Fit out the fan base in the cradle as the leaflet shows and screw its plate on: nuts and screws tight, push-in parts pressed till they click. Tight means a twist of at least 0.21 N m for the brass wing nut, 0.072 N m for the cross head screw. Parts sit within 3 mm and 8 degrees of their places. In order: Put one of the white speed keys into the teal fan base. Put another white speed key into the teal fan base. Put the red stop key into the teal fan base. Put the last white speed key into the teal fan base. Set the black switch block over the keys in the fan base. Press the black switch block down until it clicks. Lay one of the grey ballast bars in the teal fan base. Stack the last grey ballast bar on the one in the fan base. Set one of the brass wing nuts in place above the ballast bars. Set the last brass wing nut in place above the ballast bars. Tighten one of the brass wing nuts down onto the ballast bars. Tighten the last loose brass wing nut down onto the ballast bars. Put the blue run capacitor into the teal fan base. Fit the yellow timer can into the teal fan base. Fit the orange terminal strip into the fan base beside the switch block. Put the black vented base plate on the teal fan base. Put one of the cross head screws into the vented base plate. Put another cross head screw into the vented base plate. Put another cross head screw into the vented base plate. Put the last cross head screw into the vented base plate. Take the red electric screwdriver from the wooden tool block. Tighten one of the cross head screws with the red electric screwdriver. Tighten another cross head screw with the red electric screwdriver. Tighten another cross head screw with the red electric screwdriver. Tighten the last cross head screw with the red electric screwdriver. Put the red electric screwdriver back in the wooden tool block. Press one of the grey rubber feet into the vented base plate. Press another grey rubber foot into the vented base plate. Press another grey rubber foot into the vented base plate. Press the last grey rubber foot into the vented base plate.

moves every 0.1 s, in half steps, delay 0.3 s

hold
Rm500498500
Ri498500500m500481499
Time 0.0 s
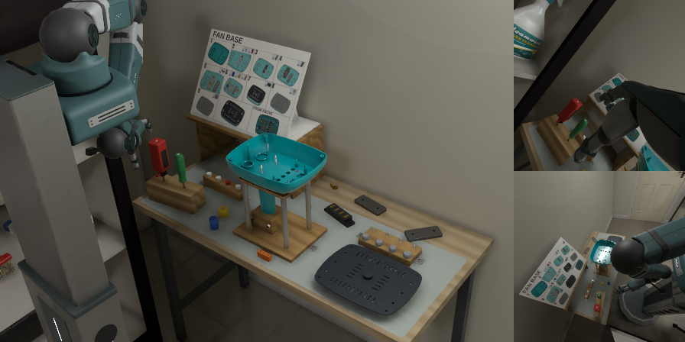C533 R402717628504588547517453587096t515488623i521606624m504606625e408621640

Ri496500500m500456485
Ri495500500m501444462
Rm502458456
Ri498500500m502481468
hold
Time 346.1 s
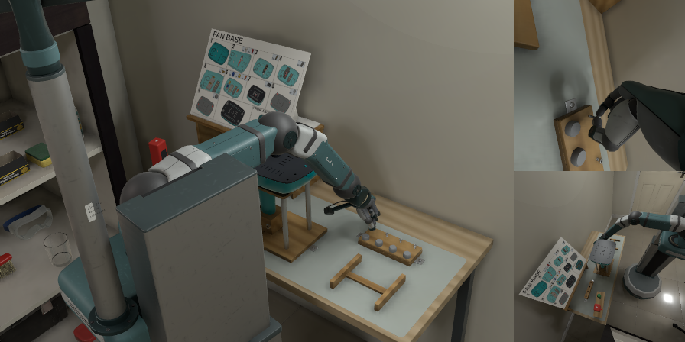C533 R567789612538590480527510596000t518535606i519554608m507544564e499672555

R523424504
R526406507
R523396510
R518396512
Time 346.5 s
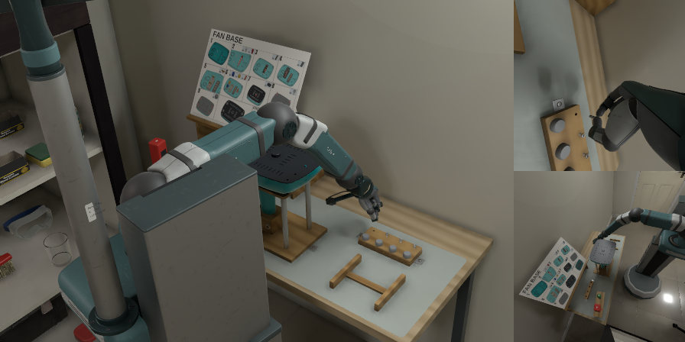C533 R570780613538590479527510596000t518535606i519554608m507545563e499666555

R507396519
R492398524499496503500
R468408534498492501500
R447420540500490500500
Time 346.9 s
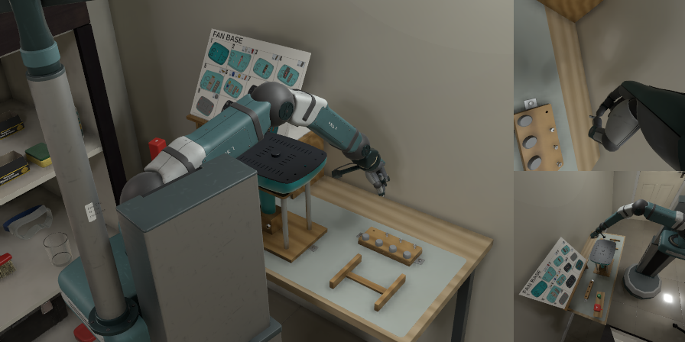C533 R574758616538590479528510596000t518535606i519554608m507545563e497653553

R432430546500488500500
R424438547500486500500
R418446547500486500500
R413452547500486500500
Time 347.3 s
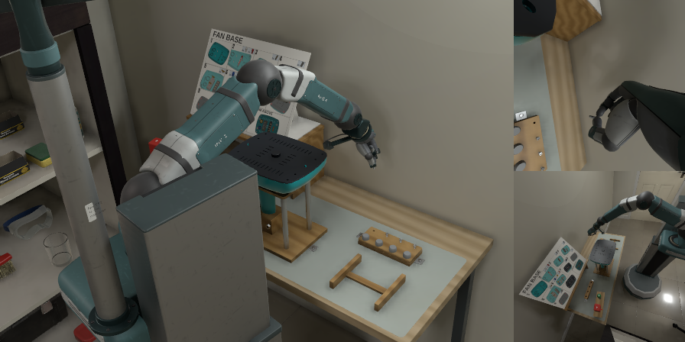C533 R566739623539590482522510597000t518535606i519554608m507545563e491640553

R411456546500484500500
R408460545500484500500
R405464544500484500500
R402468541500484500500
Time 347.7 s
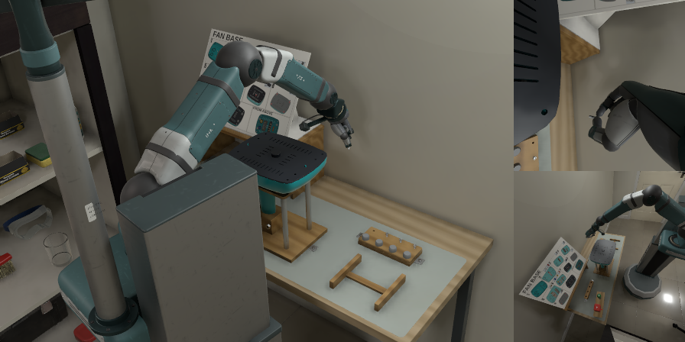C533 R549728633542590486511510599000t518535606i519554608m507545563e481629554

R399474538500484500500
R396478536500484500500
R396484536500482500500
R395492535498482501500
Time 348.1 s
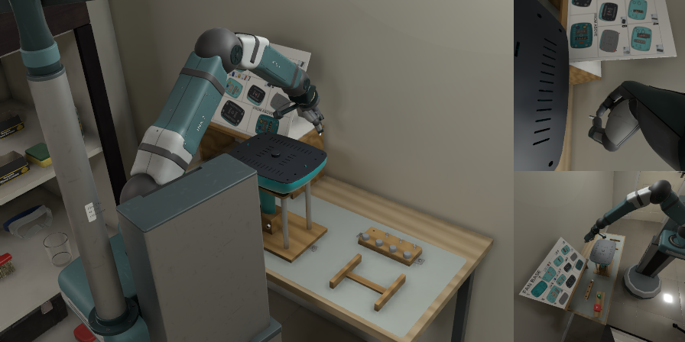C533 R529720642543590492499510600000t518535606i519554608m507545563e472621555

R394504531499482503500
R399514527499484503500
R424526519498488501500
R451534511500492500500
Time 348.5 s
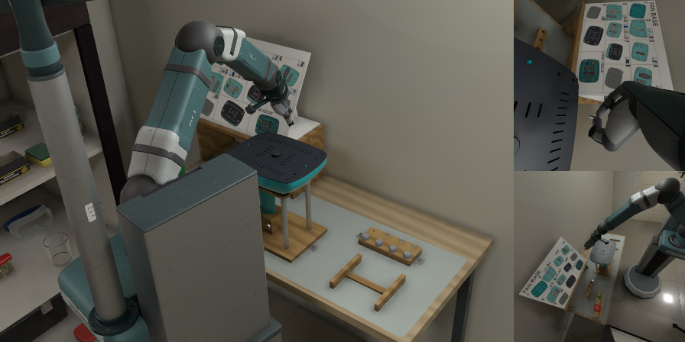C533 R507718649544590497486510598000t518535606i519554608m507545563e462617556

R476524505500496500500
hold
R496500501
hold
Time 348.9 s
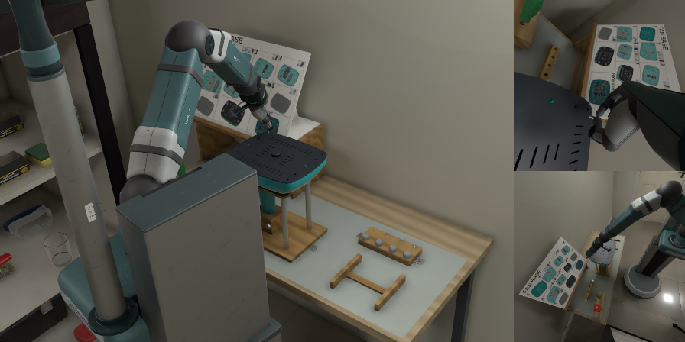C533 R493723652544590500477510597000t518535606i519554608m507545563e457617559

hold
hold
hold
R500500500500494496500
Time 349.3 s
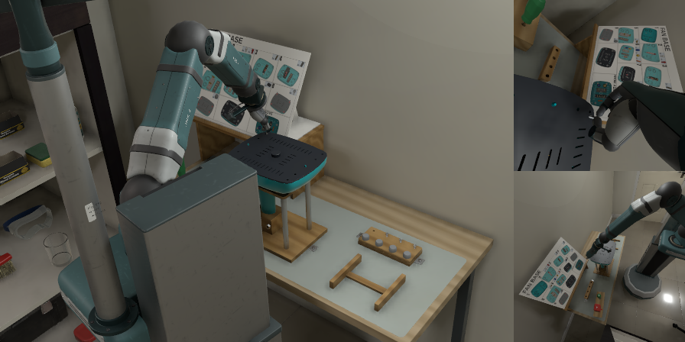C533 R493724653543590501477510597000t518535606i519554608m507545563e456618559

R498500501503488490500
R497500499503484486500
R497500499503484486500
R496500500501486487500
R496500501500488489500
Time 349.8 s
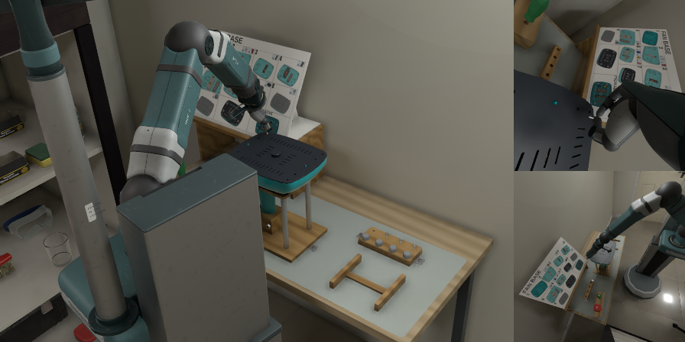C533 R493724653548588504472510596000t518535606i519554608m507545563e456617559

R498500501502492493500
R500500500501498497500
hold
hold
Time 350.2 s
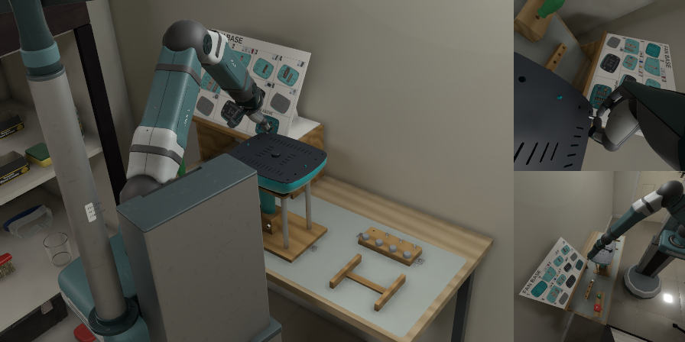C533 R492723653554584510465512593000t518535606i519554608m507545563e455617559

hold
hold
Rt500507496i501494497
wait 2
R498500501
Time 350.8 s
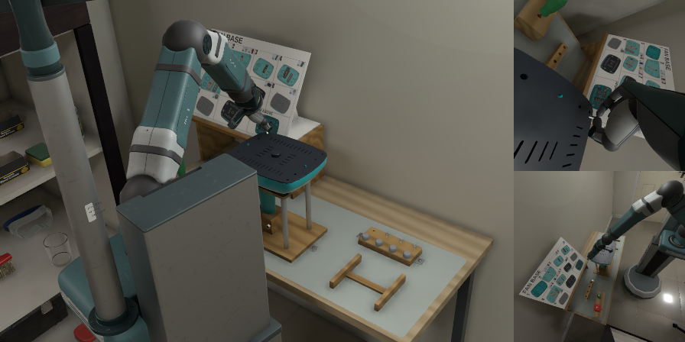C533 R492723653555583511464512592000t518535606i519554608m507545563e455617559

R495500504500498500500t500505497i501495497
R492502507t500503498i501497498
R492504507t500502499m500500501
Rm500500502
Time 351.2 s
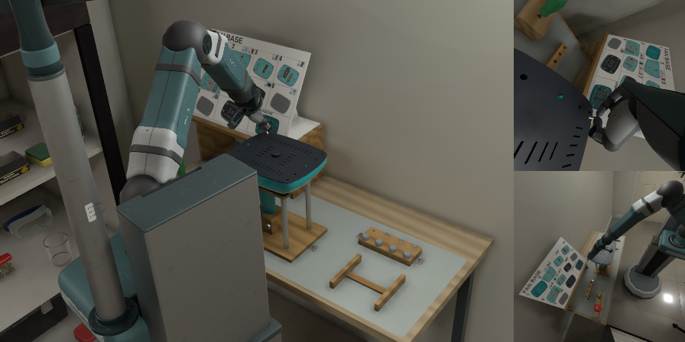C533 R492723654555583511463512592000t517535606i519554608m507545563e455617559

R501504502i500497499
hold
R501502502
hold
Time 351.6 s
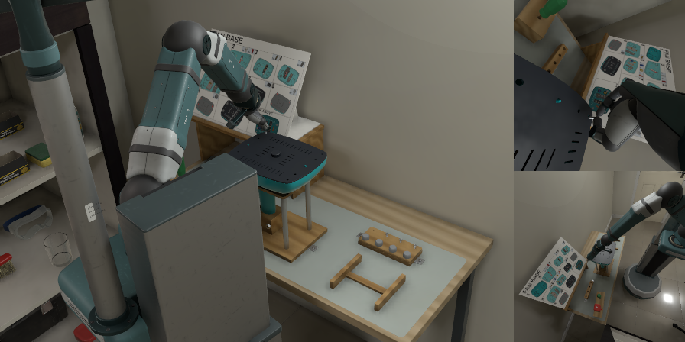C533 R491724655555583511463512592000t517535606i519554608m507545564e455618560

R500502500
hold
hold
R500502500
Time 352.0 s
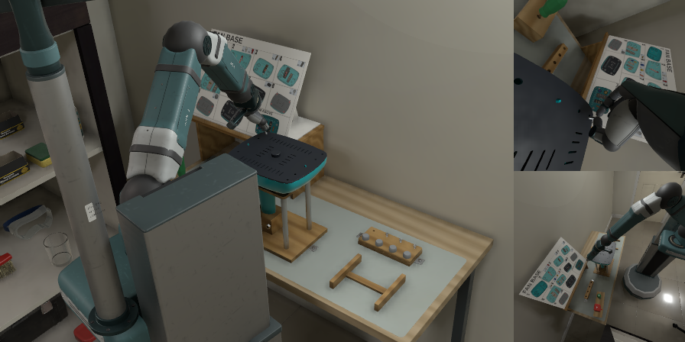C533 R491724655555583511463512592000t517535606i519554609m507545565e455618560

hold
R498504501
R500500500i501497498m500500501
R500500500t501503499
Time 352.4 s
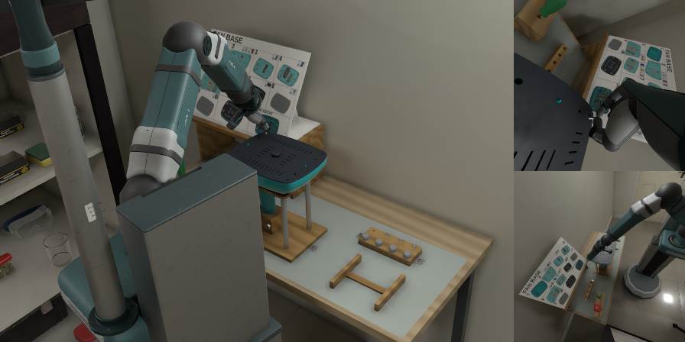C533 R491725655555583511463512592000t517535606i519554609m507545565e455618560

hold
Rm500500499
Rt500503499
hold
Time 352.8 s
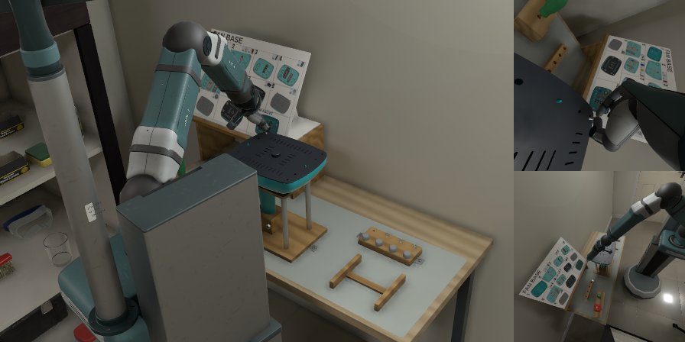C533 R491725655555583511463512592000t517535606i519554608m507545566e455618560

hold
R502496495
R508490488
R508490488
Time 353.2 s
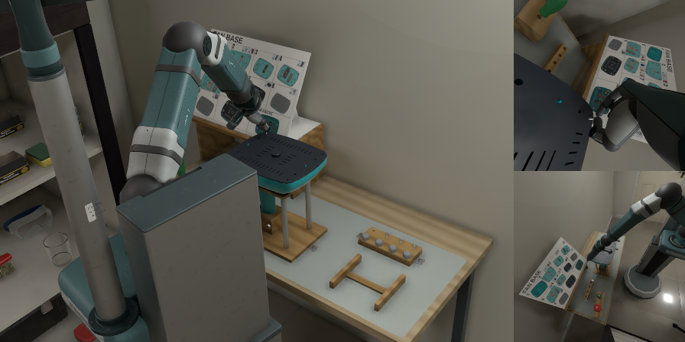C533 R491725655555583511463512592000t517535606i519554608m507545565e455618560

R504496494500500500500
hold
hold
hold
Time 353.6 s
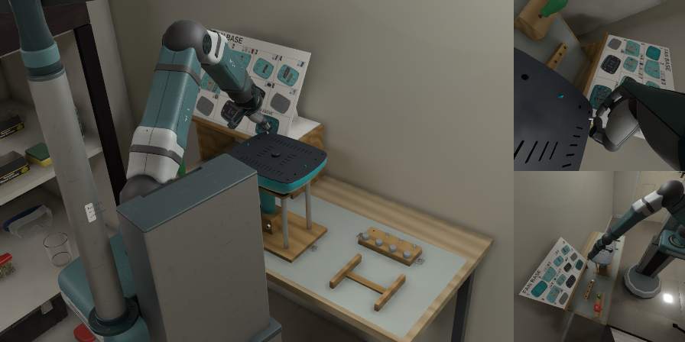C533 R492723653555583511463512592000t517535606i519554608m507545565e455617559

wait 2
R500500500504506505500
R500498500506514510500
R503498501508518514500
R503498501510518513500
